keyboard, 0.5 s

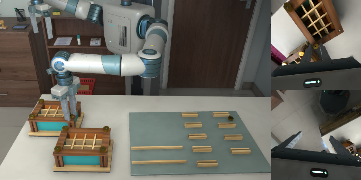R -510 491 1390, 0 100 0, 77 0 -63, 128. L -276 691 906, 1 100 0, 44 -1 90, 34. Base. Camera 801, 1 52 85, 100 -1 0

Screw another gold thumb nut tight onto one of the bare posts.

L> q59
